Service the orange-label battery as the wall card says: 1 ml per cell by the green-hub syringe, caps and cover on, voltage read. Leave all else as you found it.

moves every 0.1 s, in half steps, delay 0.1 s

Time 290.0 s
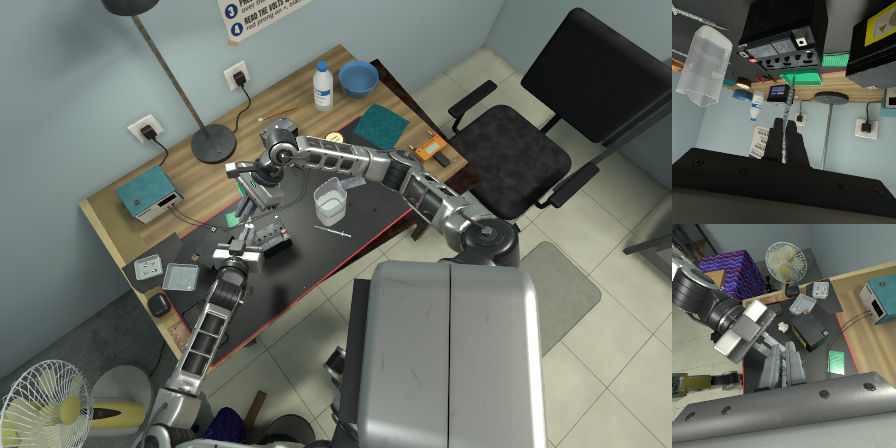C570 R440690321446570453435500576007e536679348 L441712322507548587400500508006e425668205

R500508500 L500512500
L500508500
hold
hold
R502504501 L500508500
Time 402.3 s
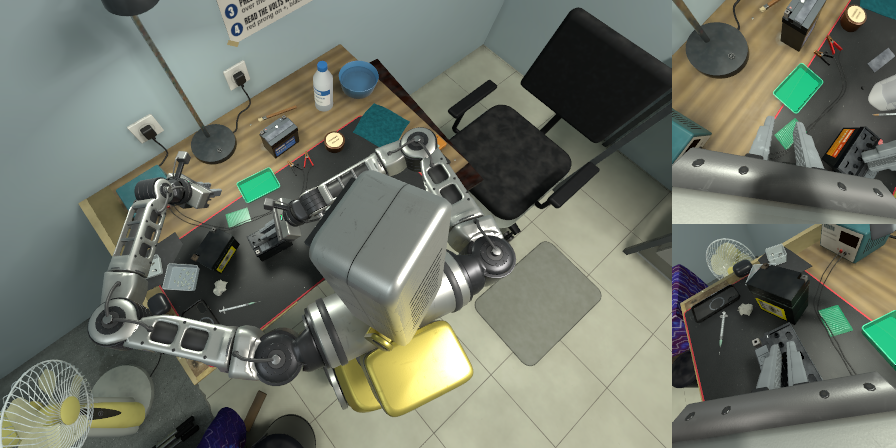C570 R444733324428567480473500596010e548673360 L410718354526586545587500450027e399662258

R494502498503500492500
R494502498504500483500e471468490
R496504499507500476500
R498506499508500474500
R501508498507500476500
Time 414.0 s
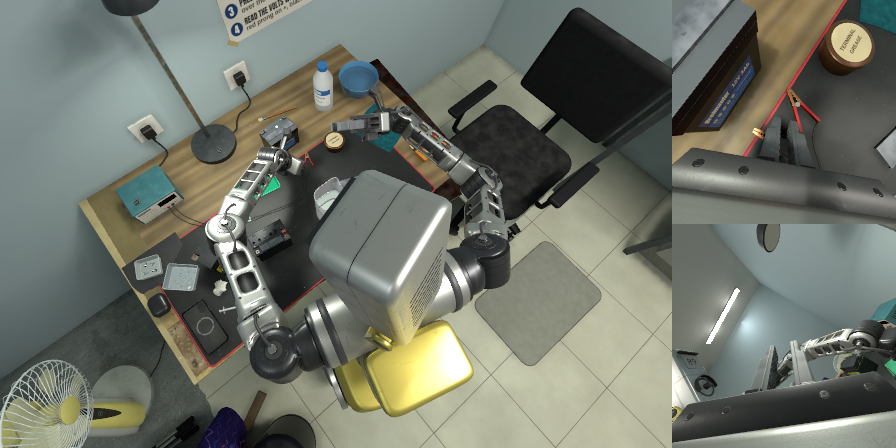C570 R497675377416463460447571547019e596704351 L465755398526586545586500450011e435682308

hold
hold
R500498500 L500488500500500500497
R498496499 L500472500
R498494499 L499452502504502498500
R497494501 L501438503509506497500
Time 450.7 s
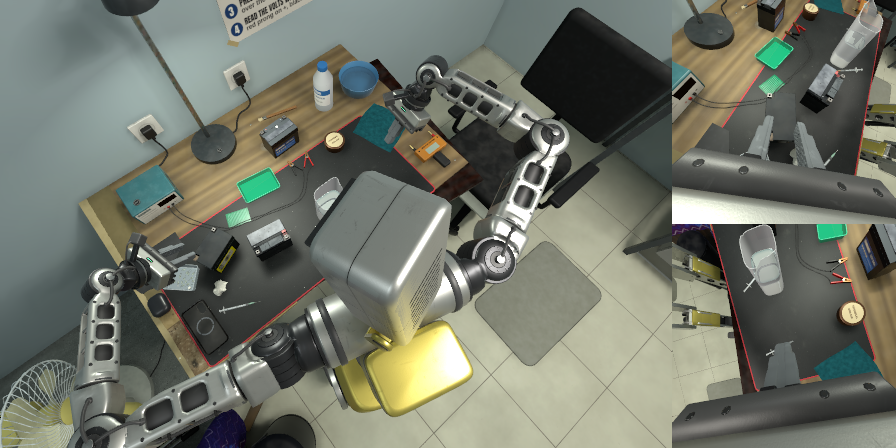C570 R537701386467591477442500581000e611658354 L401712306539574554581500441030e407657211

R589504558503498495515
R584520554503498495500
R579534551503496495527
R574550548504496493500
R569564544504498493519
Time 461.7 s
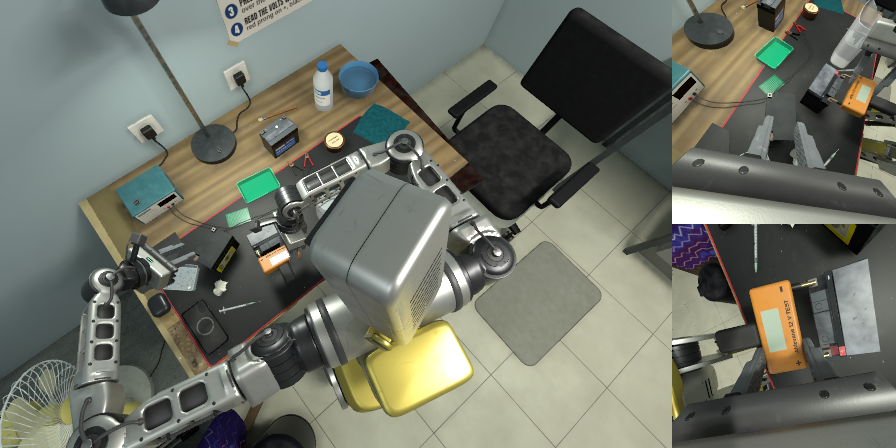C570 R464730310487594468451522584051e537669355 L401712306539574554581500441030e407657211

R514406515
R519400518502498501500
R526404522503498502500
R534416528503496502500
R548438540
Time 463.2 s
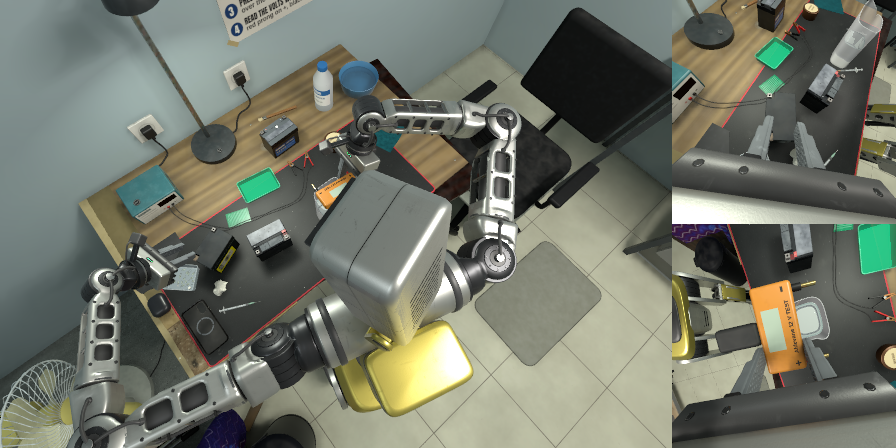C570 R508696349484595474445513582051e588656363 L401712306539574554581500441030e407657211

R582500572
R580500571503498499500e558506479
R581504569504498501500e555502476
R578512567503498502500
R576524566503498502500
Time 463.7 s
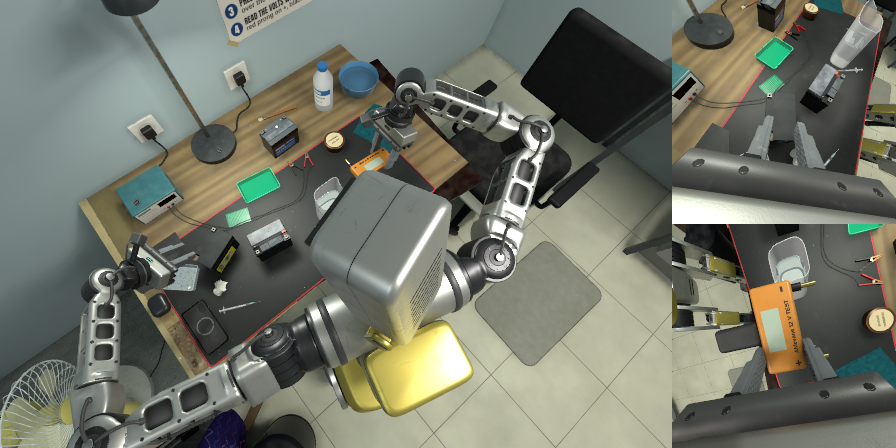C570 R530696368483596476442510581051e606659357 L401712306539574554581500441030e407657211

R571540563
R569552559502498501500
R567560558503496502500
R567564558
R566564556503498502500
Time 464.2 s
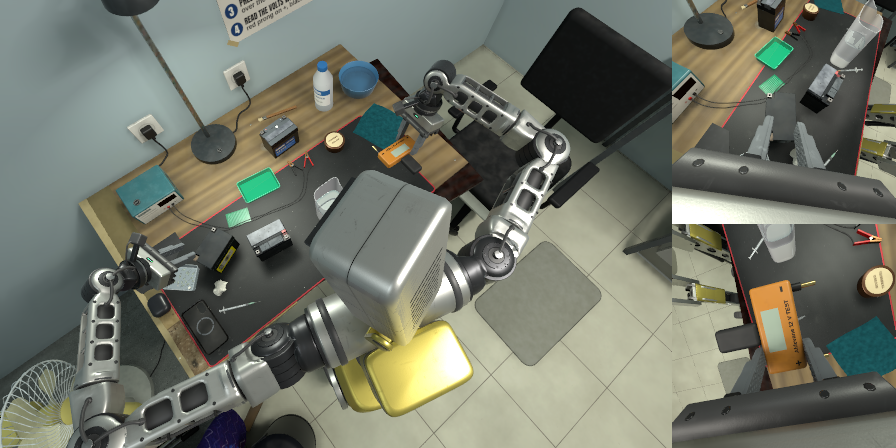C570 R549708385481596478440507580051e615664352 L401712306539574554581500441030e407657211

R566564556503498502500
R566564556503498502500
R566564556504496501500
R566562556504496501500
R565562558503498502500e482514509
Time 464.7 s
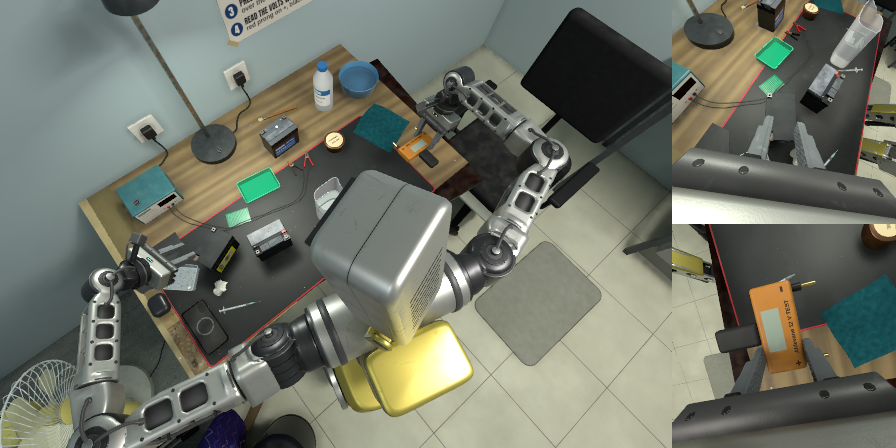C570 R568726401480596480438504579051e617670351 L401712306539574554581500441030e407657211

R563564557503498502500
R559566552
R547568541502498501500
R532566531503498502500
R517558518
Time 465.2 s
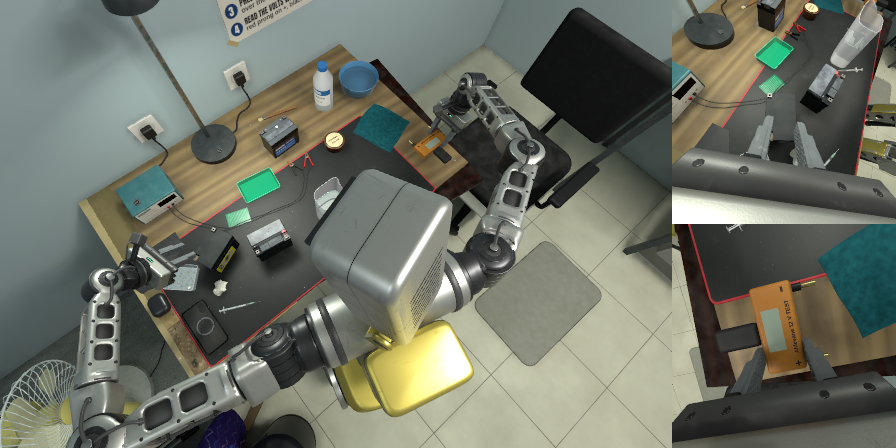C570 R584744415479596481437501577051e608677356 L401712306539574554581500441030e407657211

R507544507
R501526503
R499510502500500500525
hold
R500500500
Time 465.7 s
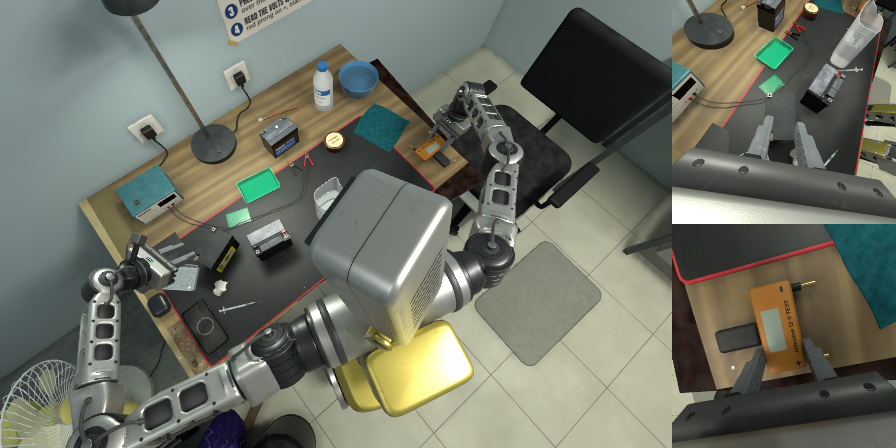C570 R587754418479596482436500577052e601682358 L401712306539574554581500441030e407657211

hold
hold
hold
R500490500
R503476499
R503456499
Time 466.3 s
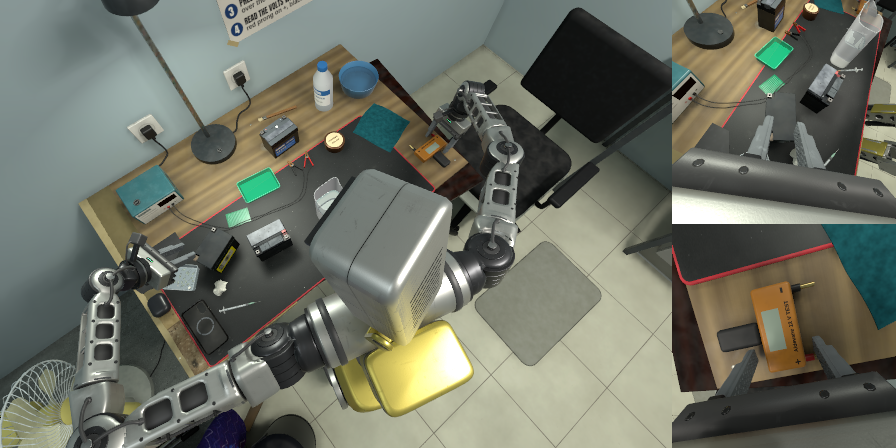C570 R586752418478596482436500577076e601682358 L401712306539574554581500441030e407657211

R501438496
R497424486
R494420477
R491426470500500500500
R490438469
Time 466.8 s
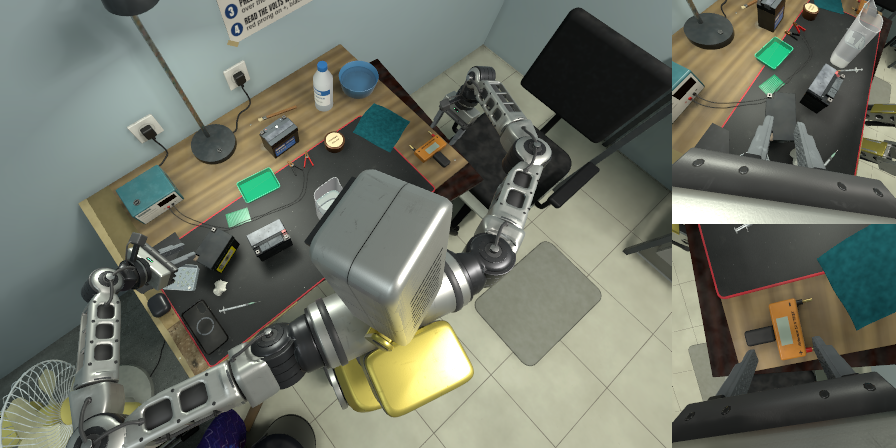C570 R586736415479596482436500577076e611674355 L401712306539574554581500441030e407657211

R491456474
R492472483
R497488491
hold
hold
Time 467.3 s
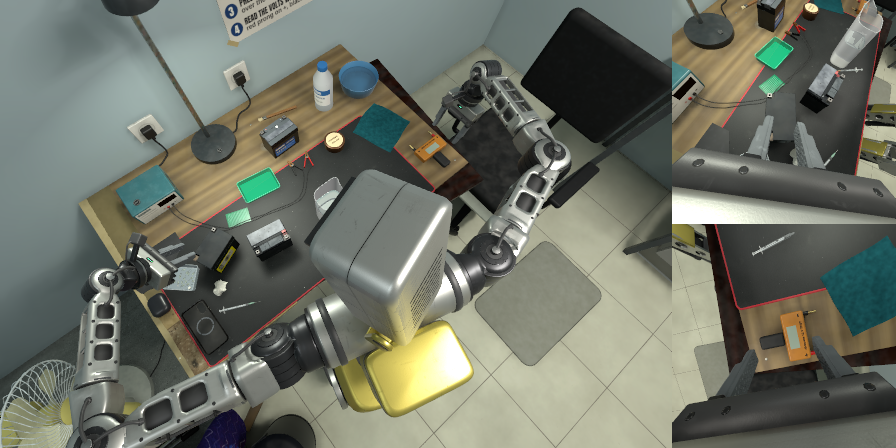C570 R584725409479596483436500577076e618670350 L401712306539574554581500441030e407657211

hold
hold
hold
hold
hold
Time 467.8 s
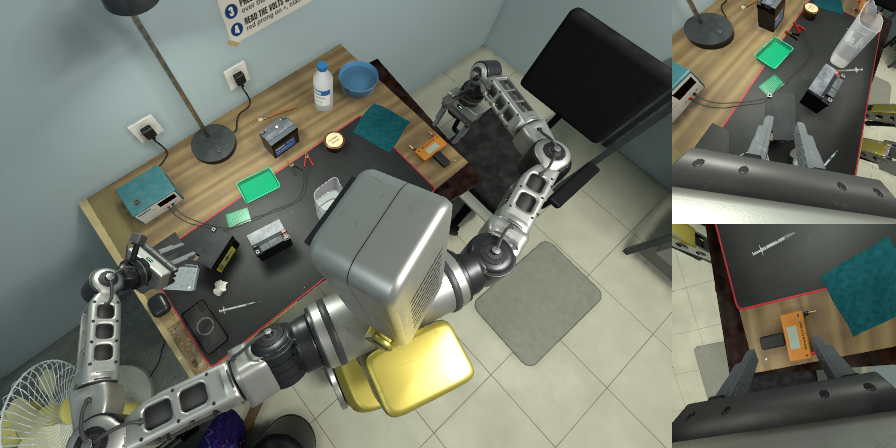C570 R584726409479596482436500577076e618670350 L401712306539574554581500441030e407657211

hold
hold
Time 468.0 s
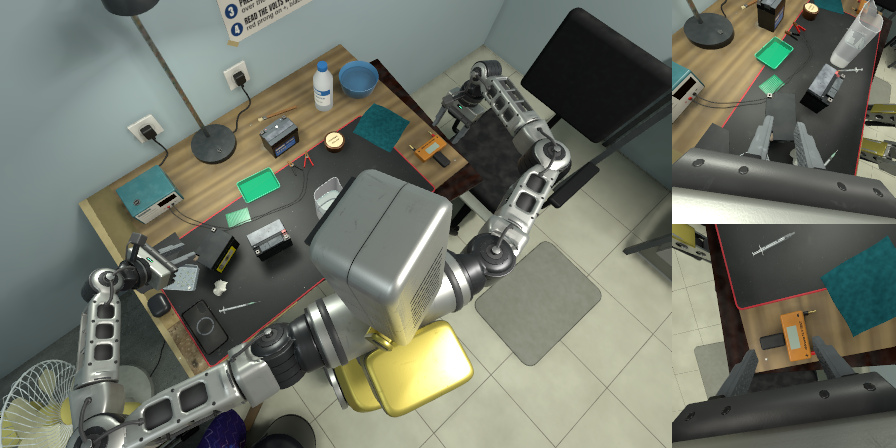C570 R584726409479596482436500577076e618670350 L401712306539574554581500441030e407657211

hold
hold
hold
hold
hold
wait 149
done
